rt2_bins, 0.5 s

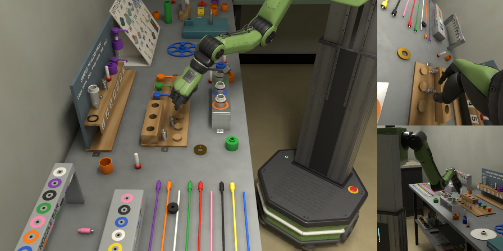R 589 -315 105, 3 -36 -93, 100 9 -1, 16, tips 15 25 125, 15 68 126, 6 43 74, -10 40 66. Base. Camera 1361 427 857, -58 -53 -62, -66 75 -3

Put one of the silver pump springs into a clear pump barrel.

0 197 133 108 101 125 173 214 128 128 128 128 128 128 128 128 128 128 128 128 128 128 128
